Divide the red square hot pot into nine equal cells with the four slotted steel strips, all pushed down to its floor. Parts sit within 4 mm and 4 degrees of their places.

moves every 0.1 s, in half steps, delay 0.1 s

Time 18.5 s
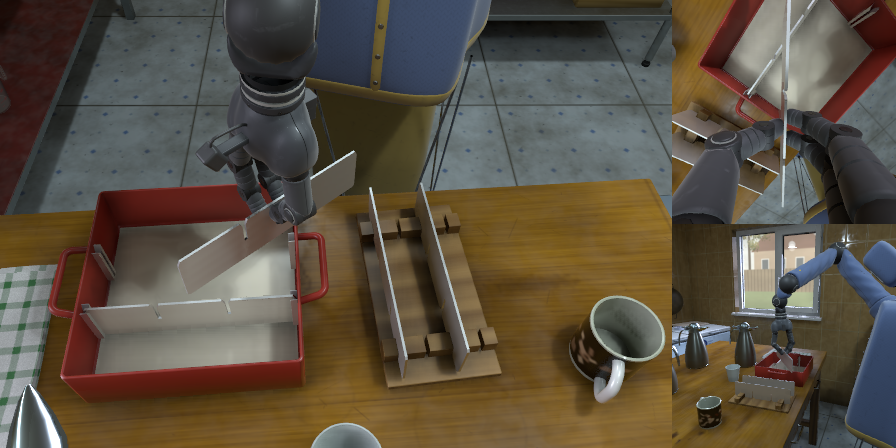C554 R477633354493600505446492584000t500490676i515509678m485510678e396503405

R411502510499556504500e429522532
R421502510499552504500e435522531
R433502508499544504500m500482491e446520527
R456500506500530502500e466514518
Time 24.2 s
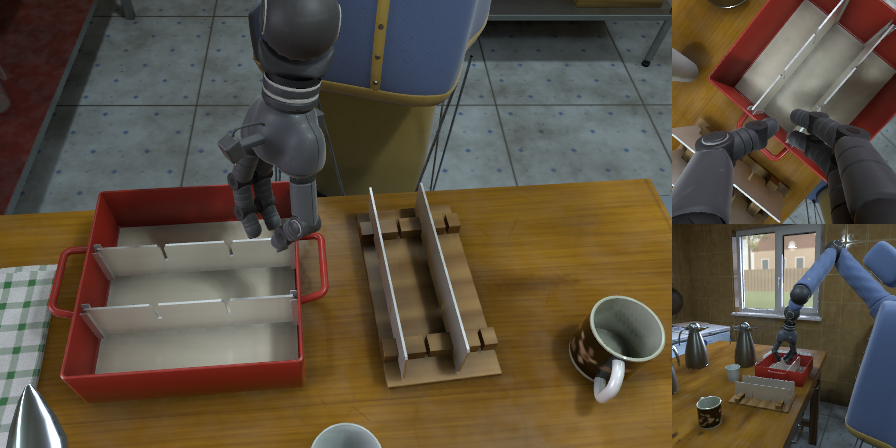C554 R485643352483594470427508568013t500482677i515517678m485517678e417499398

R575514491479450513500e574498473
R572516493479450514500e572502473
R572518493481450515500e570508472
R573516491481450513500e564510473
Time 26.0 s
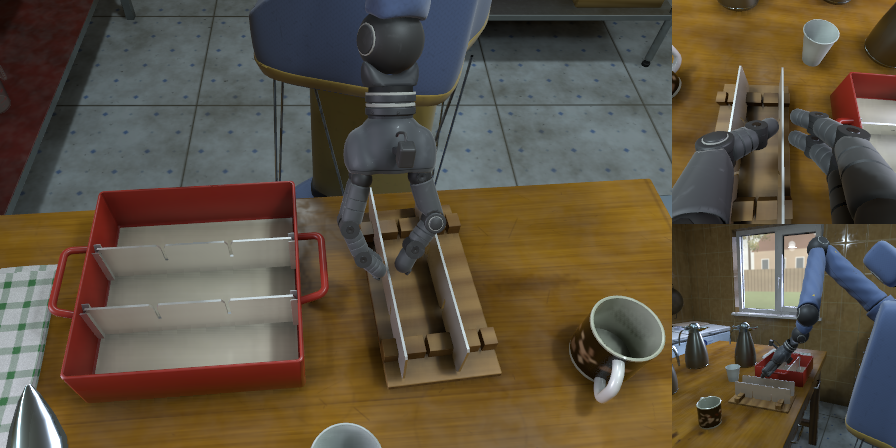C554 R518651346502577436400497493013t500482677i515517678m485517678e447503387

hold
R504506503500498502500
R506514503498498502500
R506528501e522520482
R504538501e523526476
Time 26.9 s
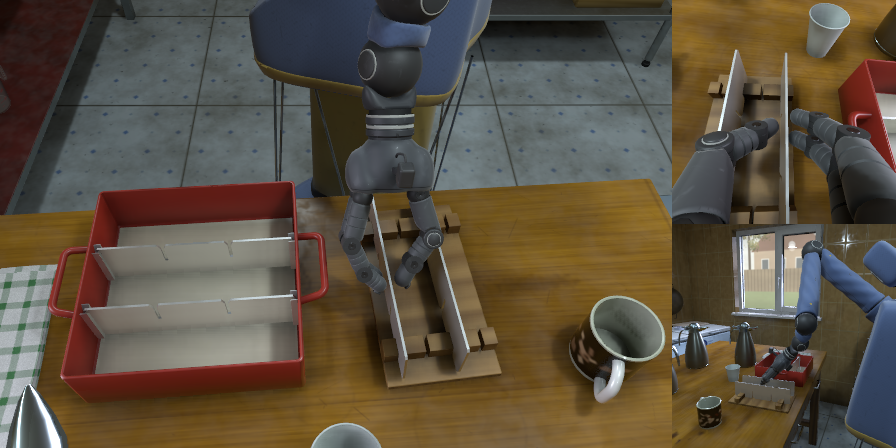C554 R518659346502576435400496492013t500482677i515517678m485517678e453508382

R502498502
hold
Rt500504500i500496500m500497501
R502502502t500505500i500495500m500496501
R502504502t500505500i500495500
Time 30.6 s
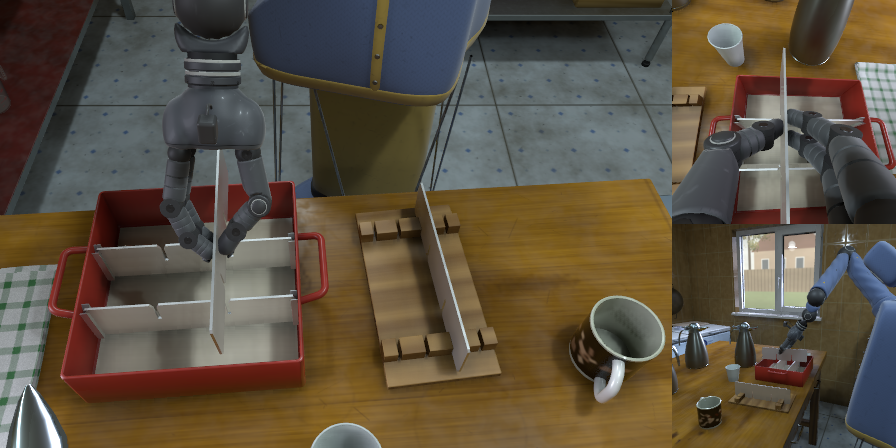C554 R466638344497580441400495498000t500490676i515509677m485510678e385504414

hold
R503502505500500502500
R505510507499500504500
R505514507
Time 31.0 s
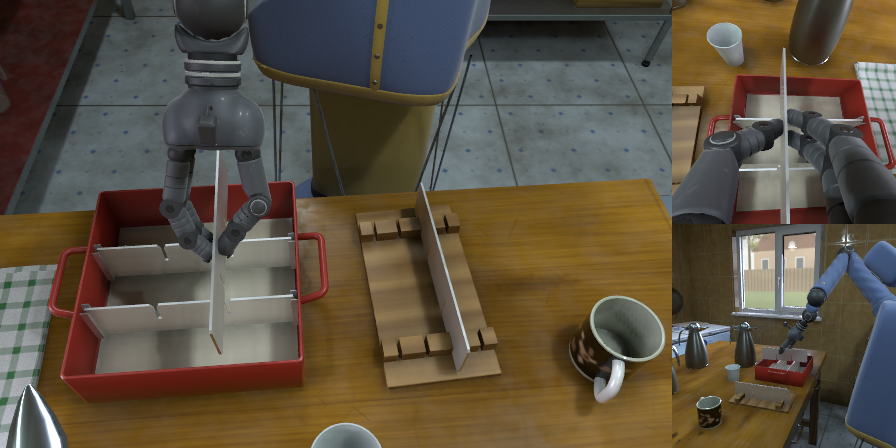C554 R466639344496580440400494498000t500490676i515509677m485510678e386504412

R504516503
R500512498
R501508496498500500500
R502506498496500501500
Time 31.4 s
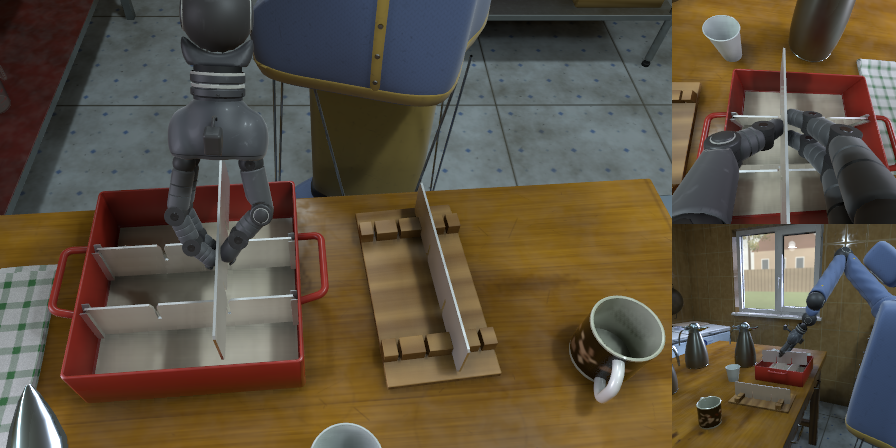C554 R466643344496580440400494498000t500490676i515509677m485510678e387506409

R503508505494500501500
R505508505494500499500e500508490
R503508507494500499500e498510489
R501512506e498514487
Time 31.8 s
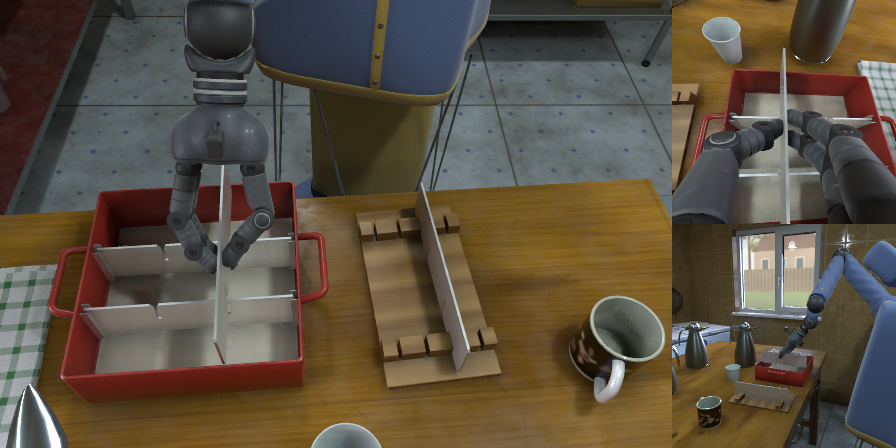C554 R466645344496577436400494498000t500490676i515509677m485510678e389507406

R503518507e499518484
R503524505e500522480
R503528505e500524478
R501528504e498526477
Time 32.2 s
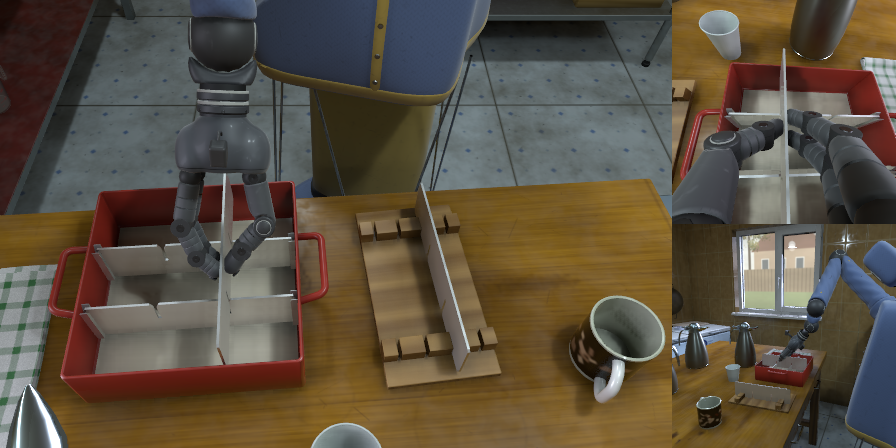C554 R466651344496577436400494498000t500490676i515509678m485510678e390511402

R501526504e496526479
R503526505e498528477
R503528505e498528477
R503526505e498526479
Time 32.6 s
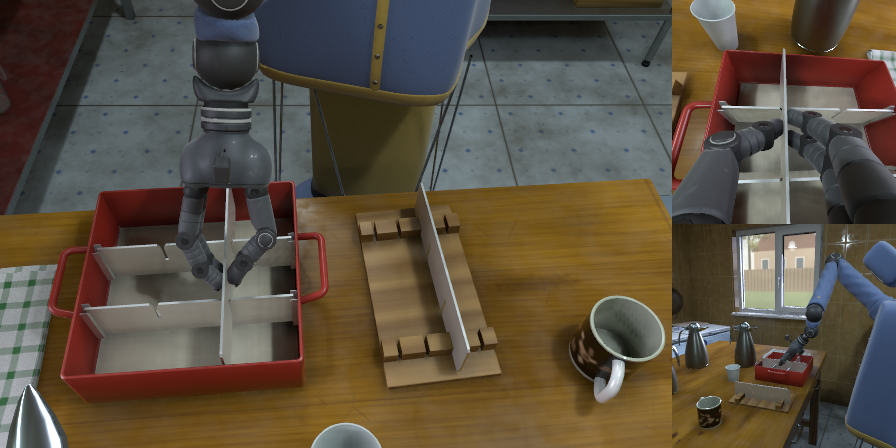C554 R466657344496577436400494498000t500490676i515509678m485510678e392515396

R501524504e497526481
R501520504e495524485
R501514504e494520489
Re493514495
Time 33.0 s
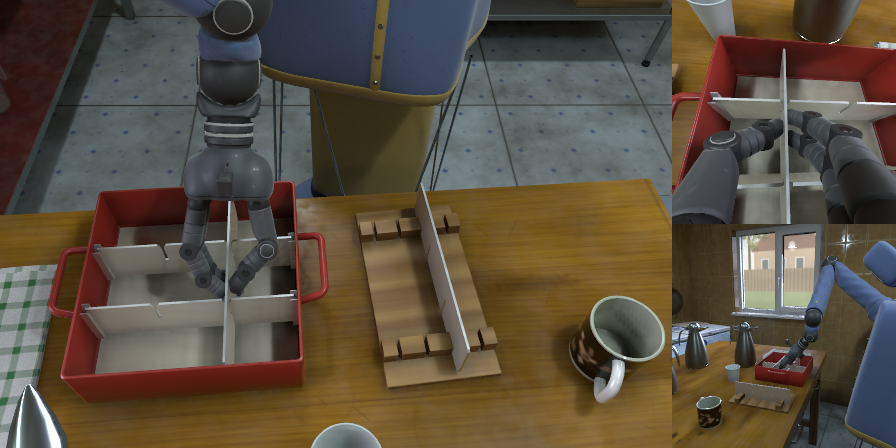C554 R466662344496577436400494498000t500490676i515509678m485510678e393519393

hold
R503500505
hold
R503502505t500516492i500487494m500486494
R503500505t500506498i500495498m500495498
Rt500499500i500501500m500501500
R501498504t500498500i500502500m500502500
Rt500497500i500503500m500503500
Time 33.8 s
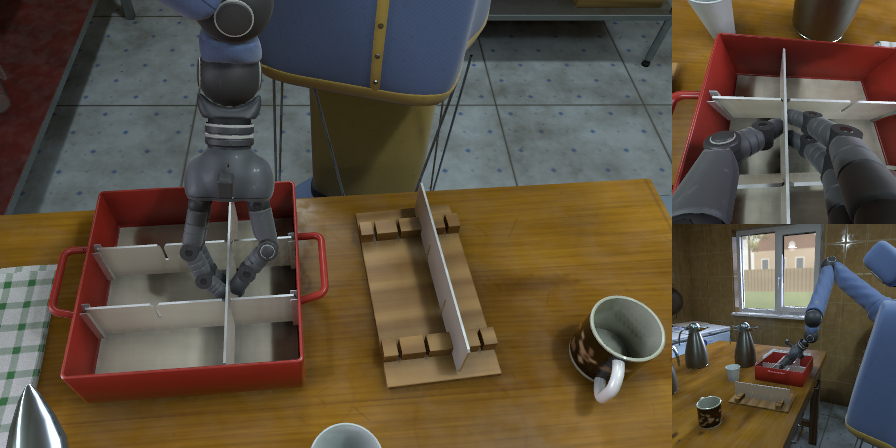C554 R466662344496577436400494498000t500489676i515510678m485511678e393519392

R502496502t500496500i500504500m500504500
R504492503t500494500i500505500m500505500
R504486501t500496500
R504478501
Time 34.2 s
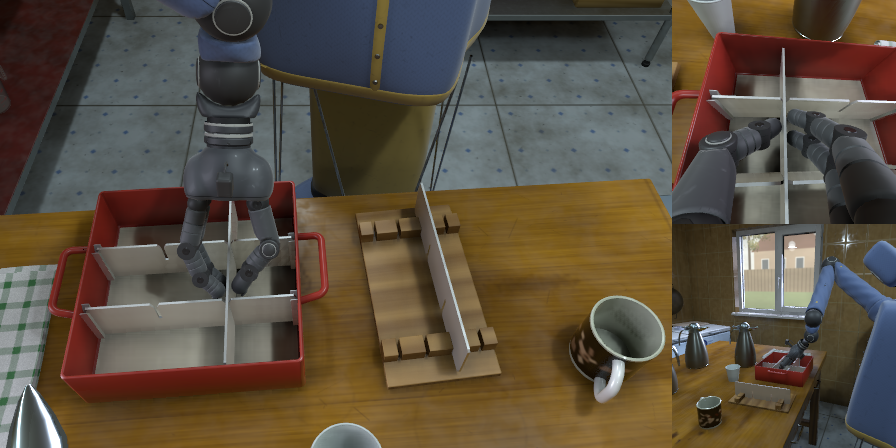C554 R466661345496577436400494498010t500483676i515515678m485515678e392518393

R502454500t500499500
R504432501e482456554
R516422503e496446554
R536428504500498500500e515450541
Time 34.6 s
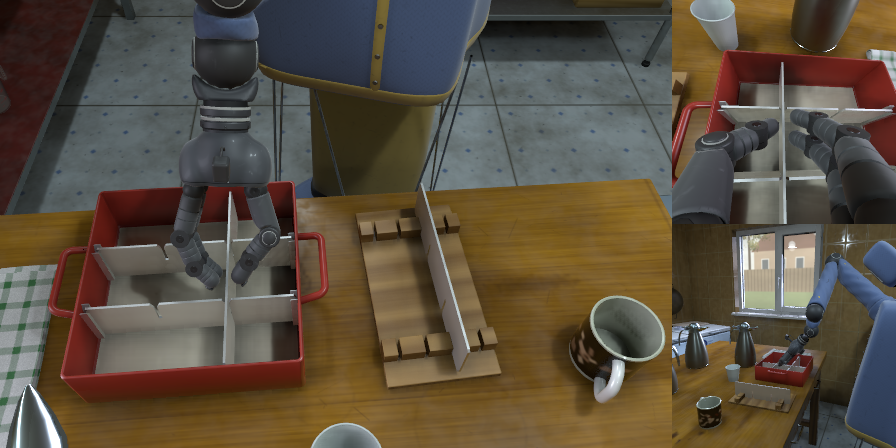C554 R466651345496577436400494498013t500482676i515517678m485517678e392509402

R563450501e550460507
R587476502500498500500e584470477
R605494503500498500500e607478459
R613500506498498498500e616484456
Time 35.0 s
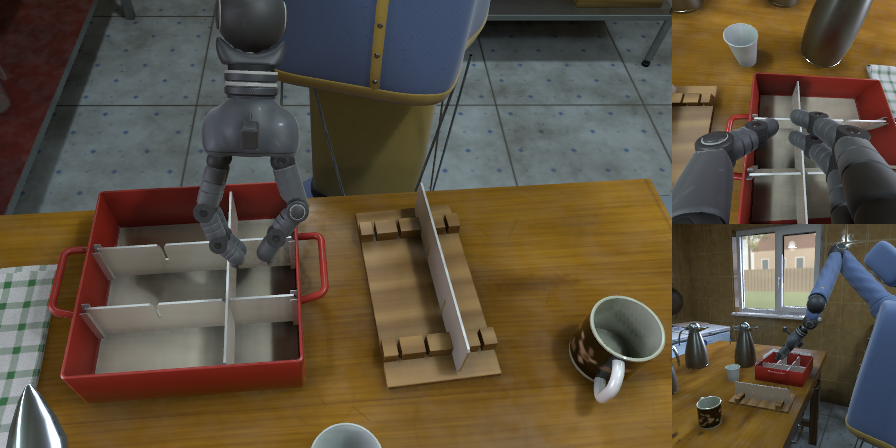C554 R480643345497577436400494497013t500482676i515517678m485517678e410501400

R613506506498496498500e617492458
R611510506e615500460
R611516506500496498500e612506464
R615518505
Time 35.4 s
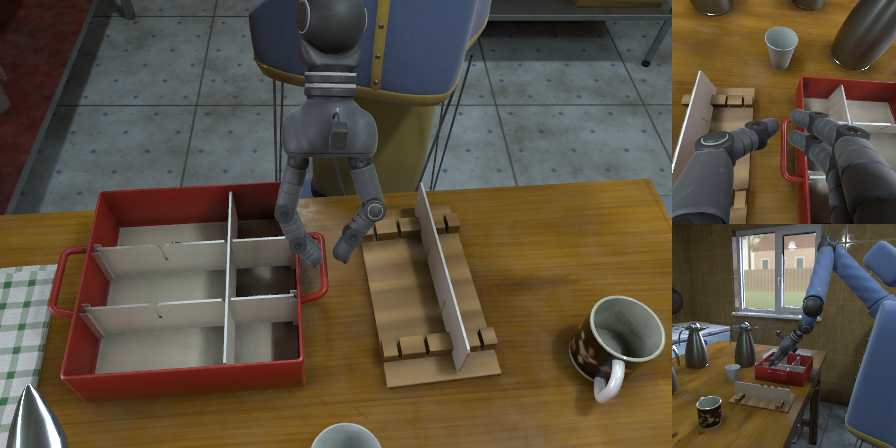C554 R504644346499577436400495495013t500482676i515517678m485517678e437499392

R613518506
R611516506498496498500
R597514505e587518481
R579512504e572516487
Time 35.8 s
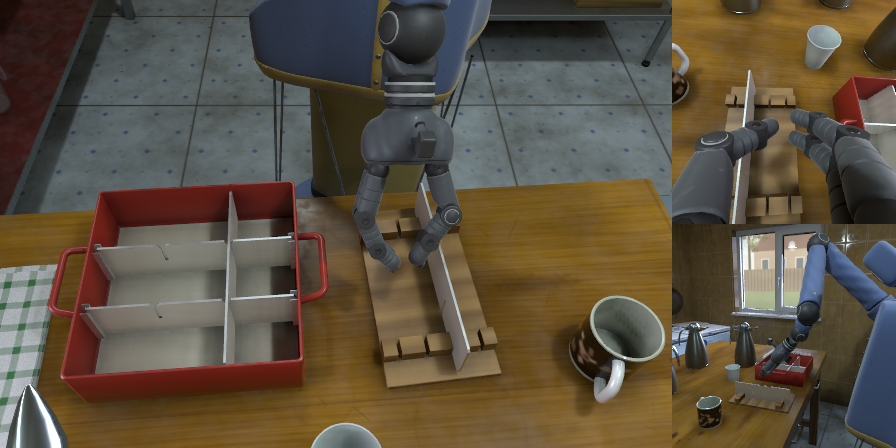C554 R528648347501576435400496493013t500482676i515517678m485517678e460502387

R552508503e542512491
R528504503500498498500e515508495
R510500502e499504496
hold
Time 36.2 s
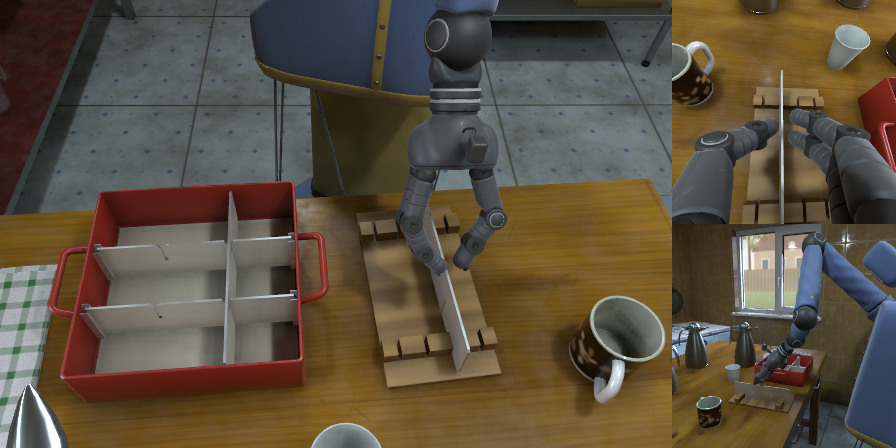C554 R537650347502576435400496493013t500482676i515517678m485517678e467503387

hold
hold
hold
R500498502
hold
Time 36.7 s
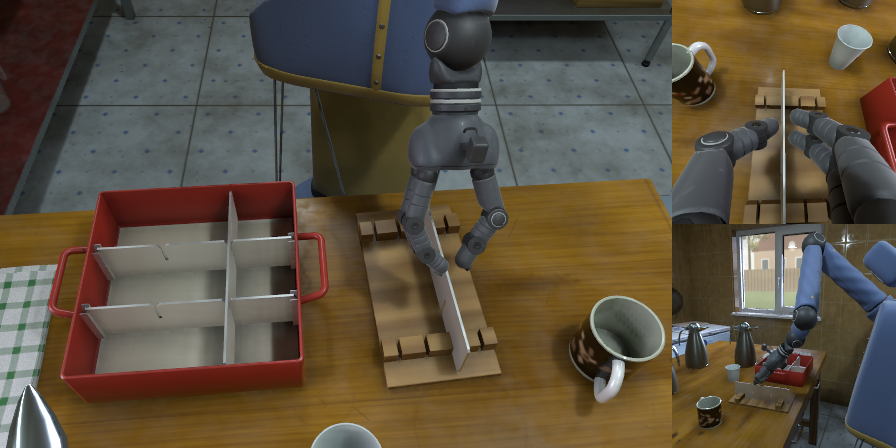C554 R537650347502576435400497492013t500482676i515517678m485517678e467503387

R500498502
hold
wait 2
R502506498
R503516496
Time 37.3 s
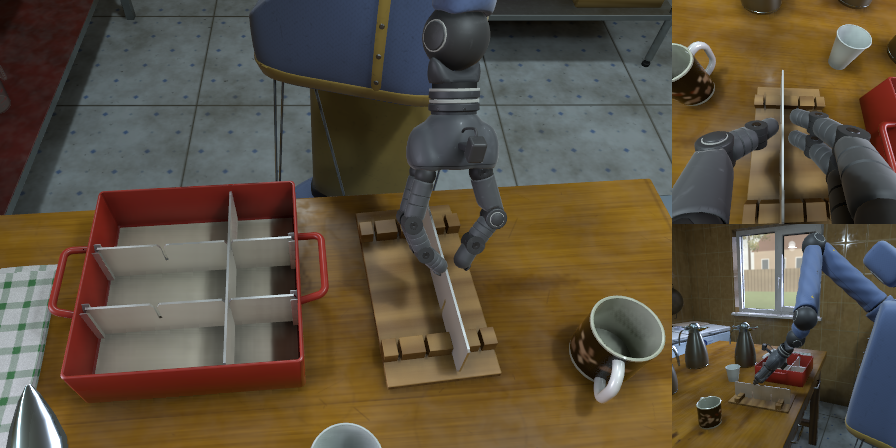C554 R537650347502576435400497492013t500482676i515517678m485517678e467504386

R504530499
R504540501
R502534502
R502522502
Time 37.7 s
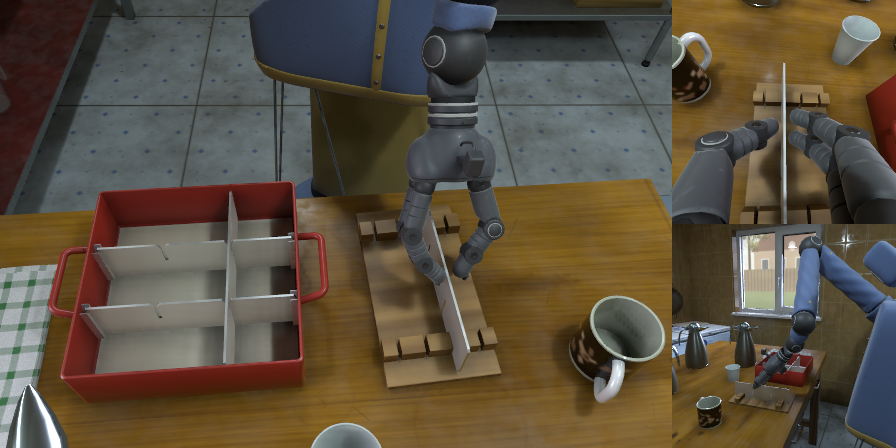C554 R537657346502576436400497492013t500482676i515517678m485517678e470509382

R502508502
hold
hold
R500500502t500504500i500495500m500495500
R502504502
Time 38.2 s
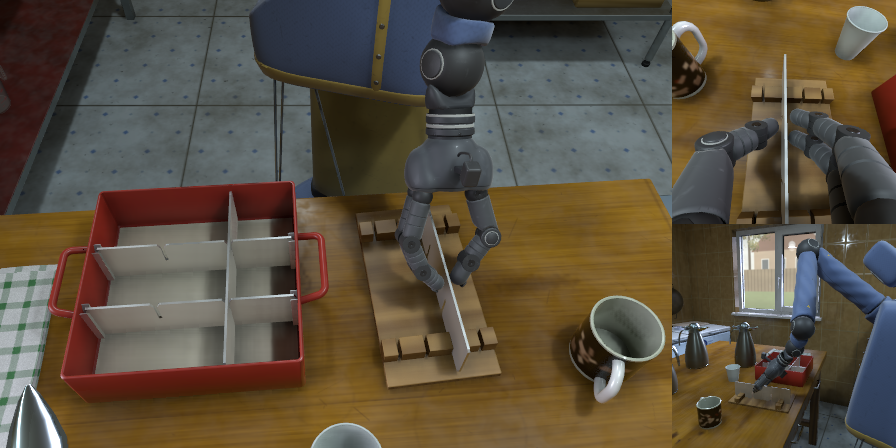C554 R537659347502576435400497492013t500482676i515517678m485517678e471510381

R502504502t500504500i500495500m500495500
R502502500t500504500i500495500m500494500
Rt500504500i500495500m500494500
R502500502t500504501i500495500m500499500
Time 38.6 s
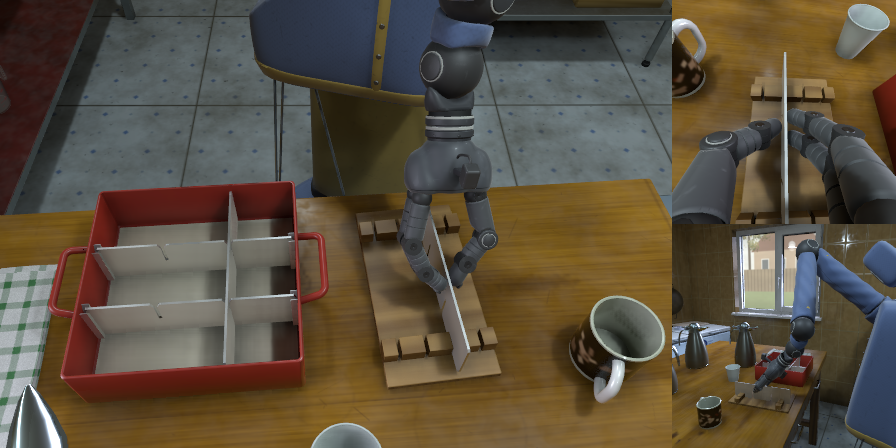C554 R537661346502576435400496492002t500487676i515511678m485511679e472511381

Rt500501500i500499500m500498499
Rt500508496i500493497m500491496
R502500500500500502500t500517491i500487493m500484493
R502498502t500522487i500482490m500480490
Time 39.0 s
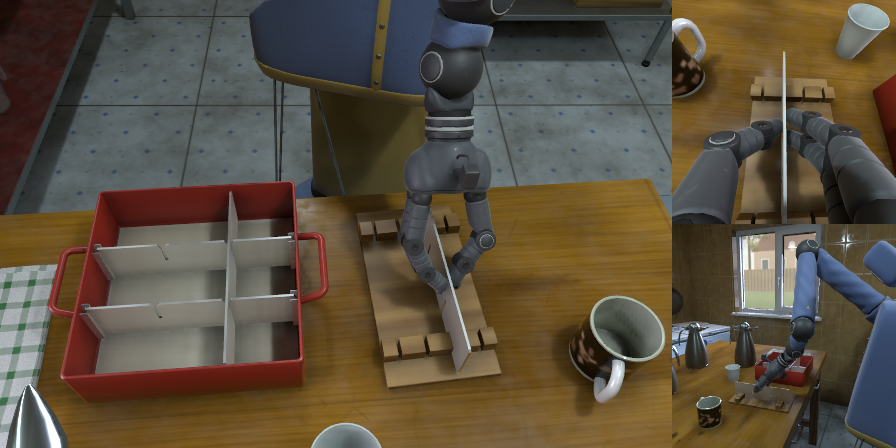C554 R537661346502576435400496492000t500489676i515509678m485510678e472511381

R502488502t500521488i500483491m500481491
R502474502t500522489i500482492m500481491
R502446502e473466526
R502422502e458450539
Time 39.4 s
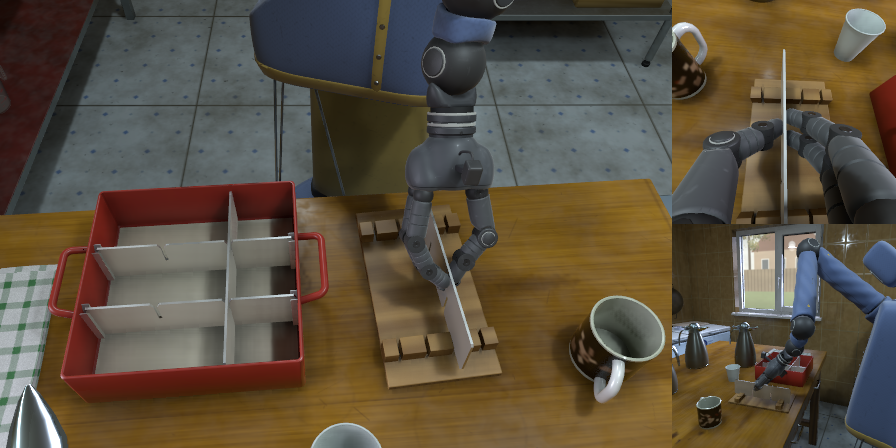C554 R537656346502576435400496492000t500490676i515509678m485509678e470507384

R500404502e447446545
R494404501e439450544
R474424499e432460536
R451448499e420474526
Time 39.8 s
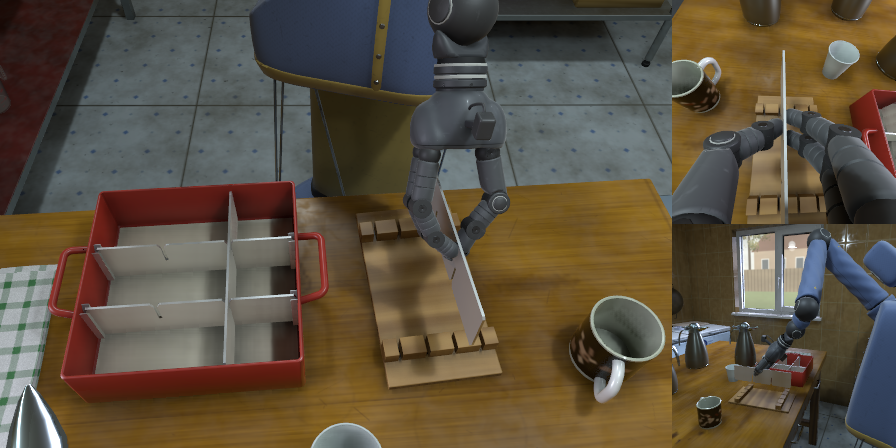C554 R535638347502576435400496492000t500490676i515508678m485509678e458496393

R421470498502502500500e401488519
R399488498e386500514
R385496495502502500500e375508516
R383496497504502501500e368512521
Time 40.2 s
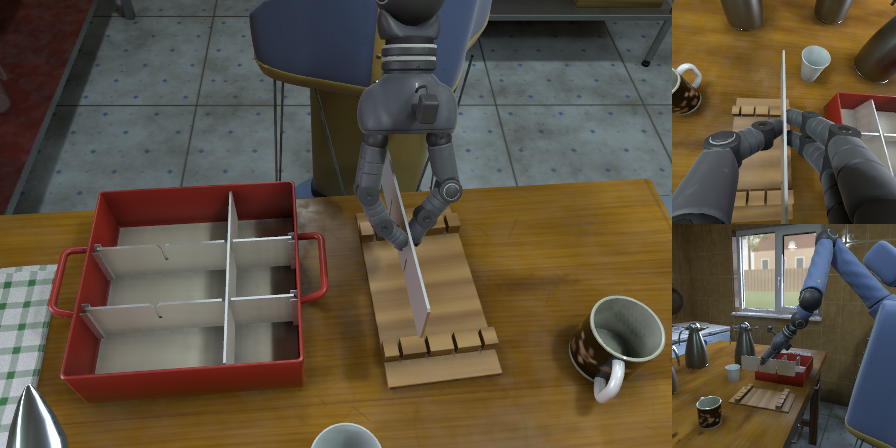C554 R514634345501577436400496493000t500489676i515508678m485509678e435495397

R385496497e367516527
R385496497504502503500e368522533
R385500497504504503500e367528537
R385502497e366534543
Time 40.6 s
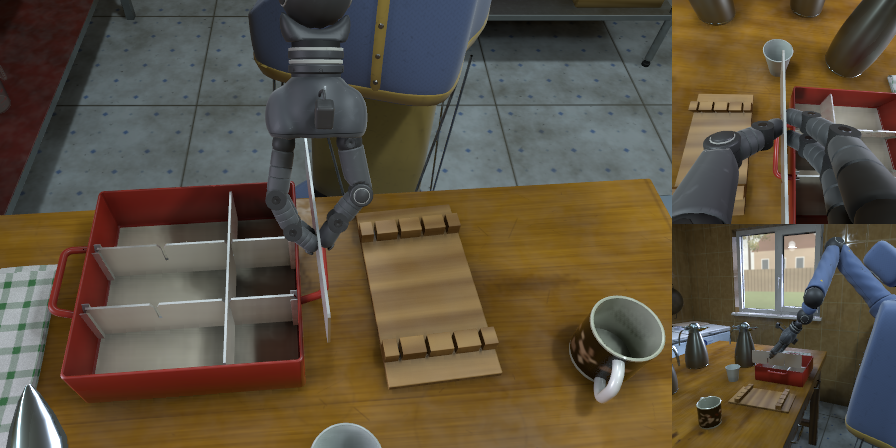C554 R489635344500578438400496495000t500490676i515508678m485509678e407499404

R385502497502502502500e365540551
R385502497504502503500e365546559
R385504497504504501500e368550565
R387502496e375552573
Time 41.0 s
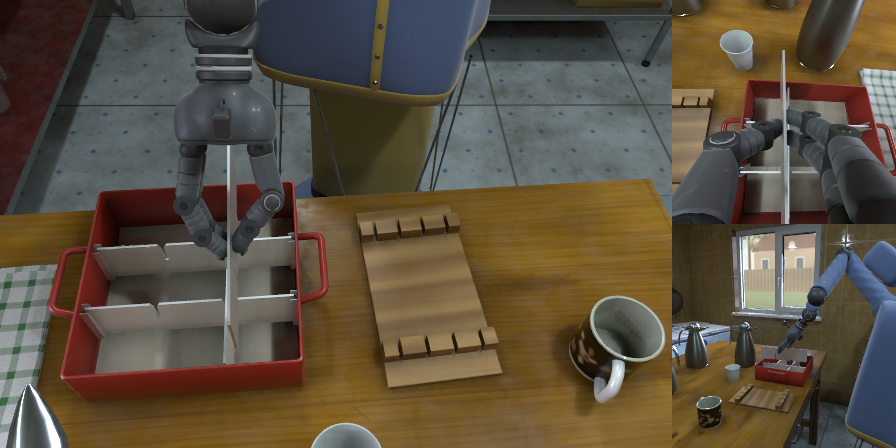C554 R463637343499580439400495496000t500490676i515508678m485509678e378508416

R397502497502502502500e391552572
R413500498502502502500e413550563
R445498500502502502500e441534544
R474496499e469518523
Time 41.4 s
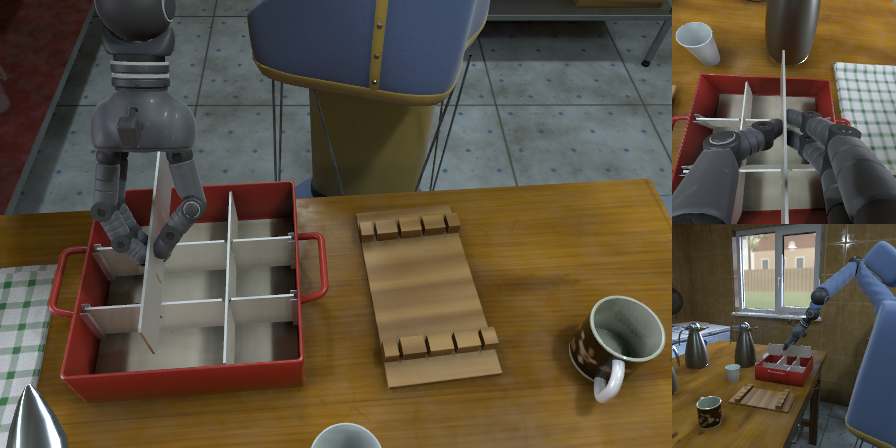C554 R444638343498580440400495497000t500490676i515508678m485509678e359517428

R494496501e488508508
Re493506505
hold
hold
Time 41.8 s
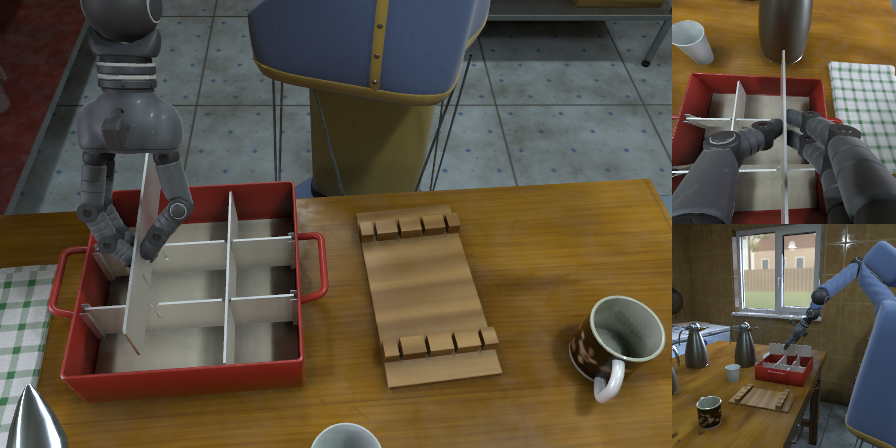C554 R443638342497580440400494497000t500490676i515508678m485509678e359517429

R502502498502502498500
R503510496
R505514497
R504514499
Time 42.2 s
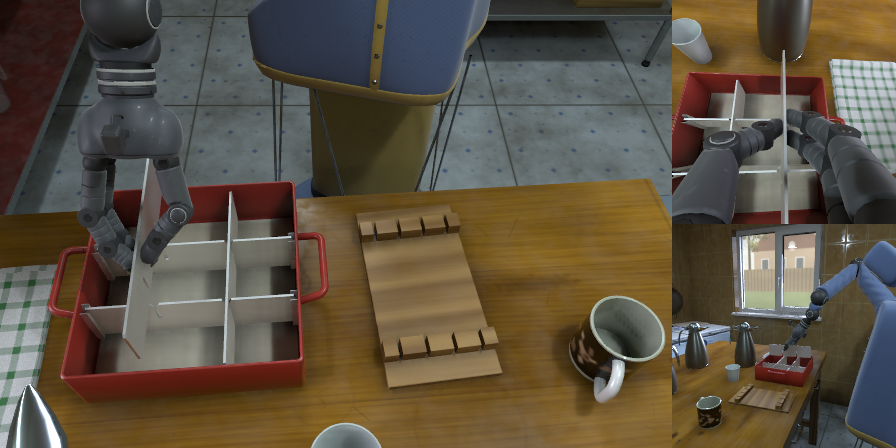C554 R443640342497581441400495498000t500490676i515508678m485509678e359519427

R504510499498500500500
R503508496
R502506500496500499500
R502506502496500499500
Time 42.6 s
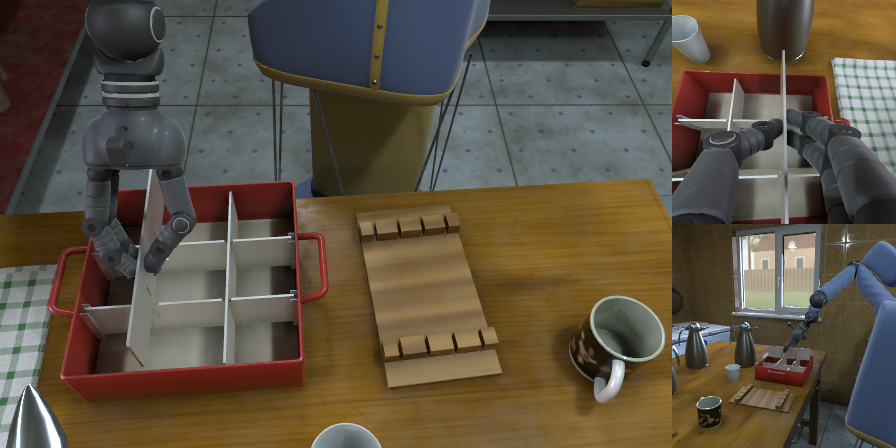C554 R443643341498580440400496498000t500490676i515508678m485509678e358521425

R503506505494500499500
R503508507494500499500e490514500
R503514507e493514495
R503516505e492522490
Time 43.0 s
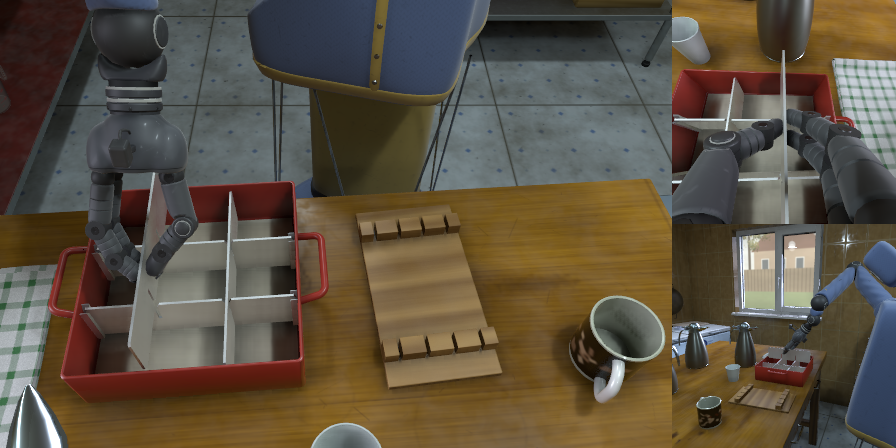C554 R443646341498577437400496498000t500490676i515508678m485509678e357523424

R503524505e481544484
R501526504e473562483
R501528504
R501526506
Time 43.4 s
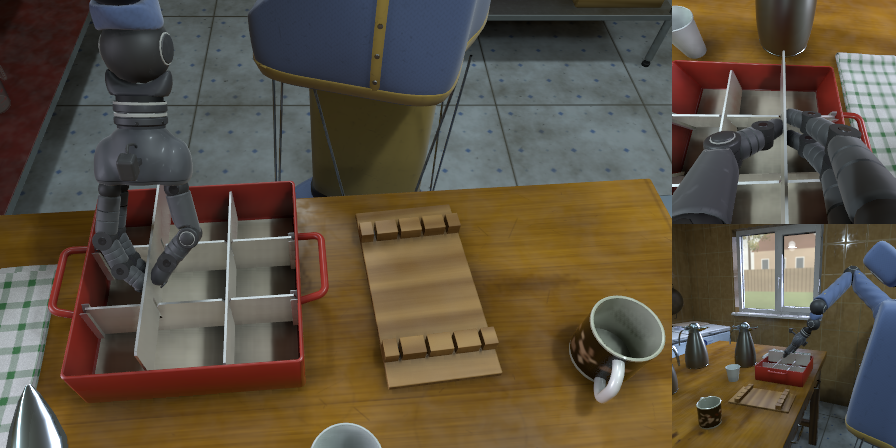C554 R443652341498578437400496498000t500489676i515509678m485509678e355530420

R503526507
R503528507
R502528509
R501524506
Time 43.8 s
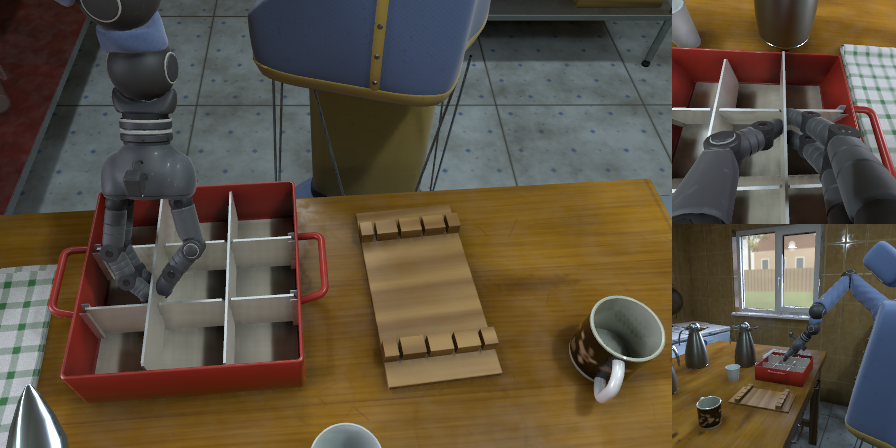C554 R443659341498577437400496499000t500489676i515508678m485509678e354537416

R503520505
R503516505
R503508505
hold
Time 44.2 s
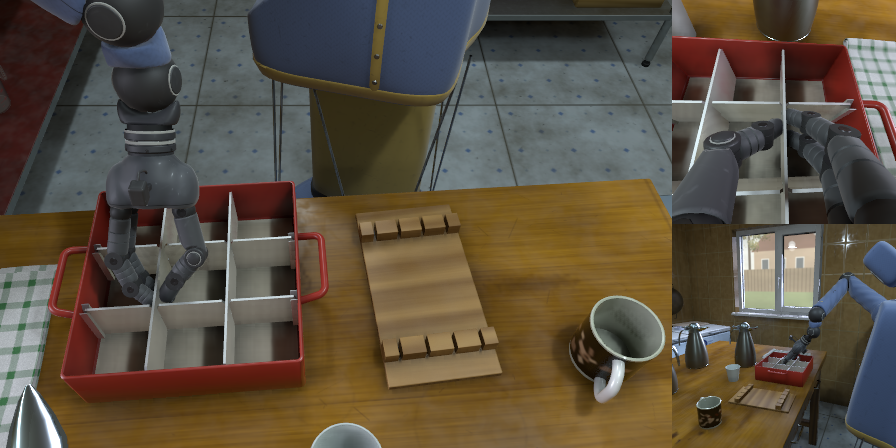C554 R443662341498577436400496499000t500489676i515508678m485509678e354539414

hold
Rt500512494i500491496m500490496
Rt500501500i500499500m500499500
R503500505t500498500i500502500m500501500
R501498504t500498500i500503500m500503500
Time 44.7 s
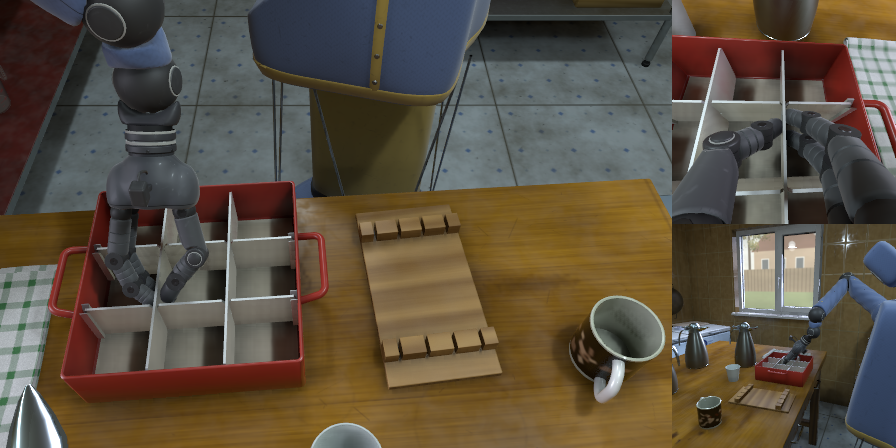C554 R443662341498577437400496499000t500487677i515509678m485510679e354540414

R502494502t500497499i500504499m500504499e497500508
R504492503t500493500i500509500m500508500e497496508
R504486501t500493500m500507500
R504476501t500496500i500506501
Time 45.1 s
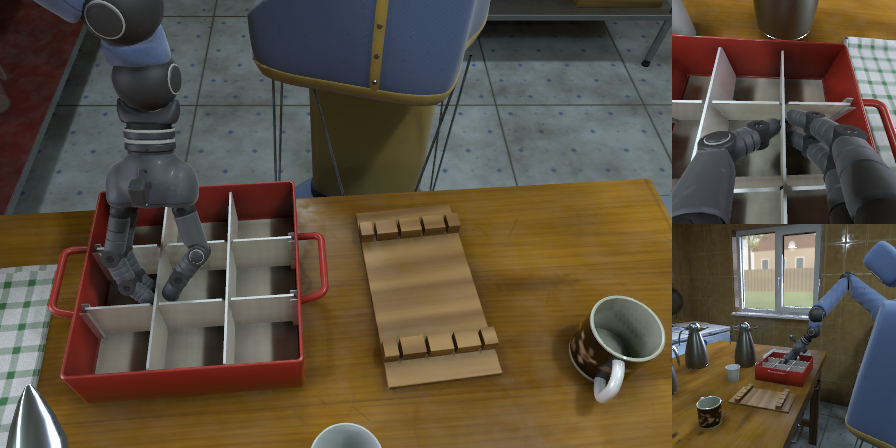C554 R443661342498578437400496498013t500481677i515516678m485517678e354538415

R502452500
R502430502e494462544
R502414502e497452552
R504408501e496454554
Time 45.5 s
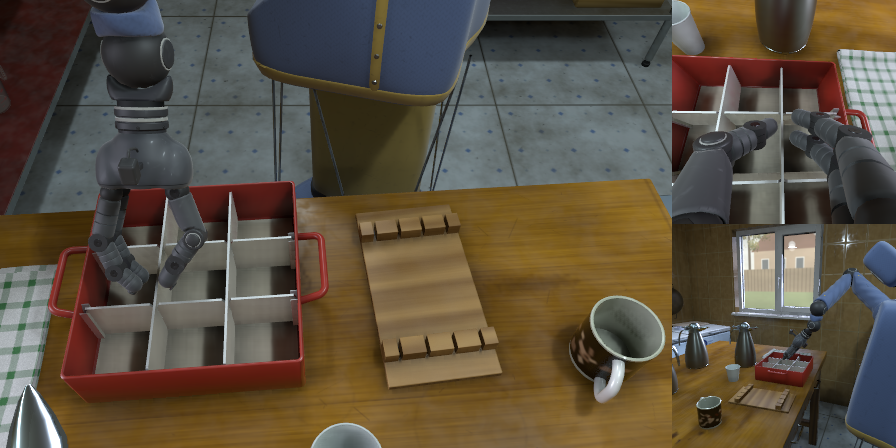C554 R443648342498577437400496498016t500480676i515519678m485519678e354529422

R504406501e494458556
R502410500e494462556
R502418500e495468550
R502432500e497478540
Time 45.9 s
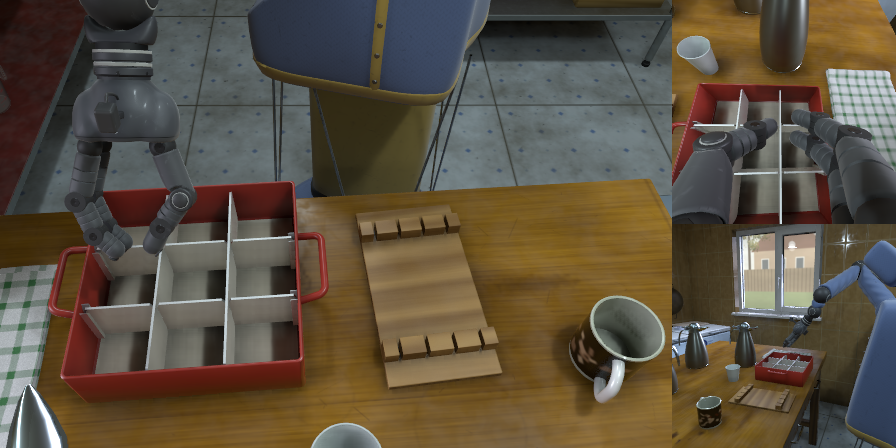C554 R443630342498578437400496498016t500480676i515519678m485519678e354520433

R504458499e495490526
R502482500
R502494500
hold
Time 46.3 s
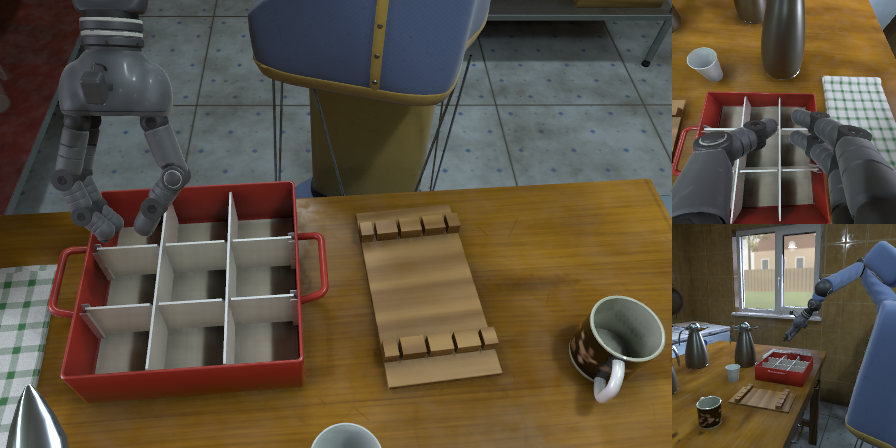C554 R443624342498578437400497498016t500480676i515519678m485519678e354517436

hold
hold
hold
hold
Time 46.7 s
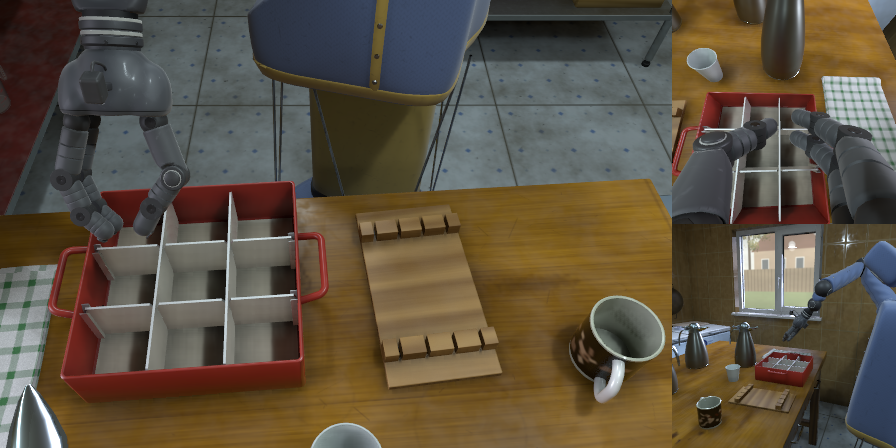C554 R443624342498578437400496498016t500480676i515519678m485519678e355517436

hold
R504496501
hold
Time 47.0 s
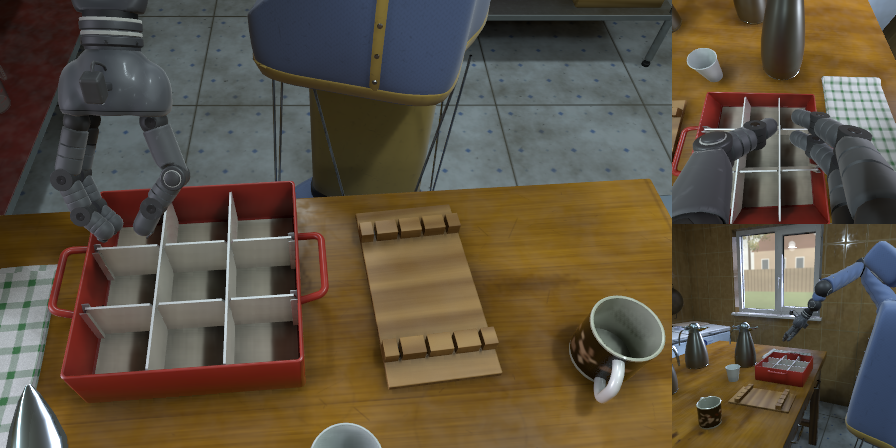C554 R443624342498578437400496498016t500480676i515519678m485519678e355517436

hold
R504498503
hold
hold
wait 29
done
